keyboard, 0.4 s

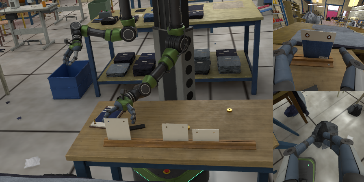R -504 637 1817, -47 74 -47, -70 0 71, 24, tips 0 -21 145, 12 20 147, -12 20 147. L -164 710 1192, -19 14 -97, -98 1 19, 116, tips 0 67 146, 12 -66 147, -12 -66 147. Base. Camera 1670, -5 44 90, 99 12 0

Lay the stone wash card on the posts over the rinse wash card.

L> s1 k3 j1
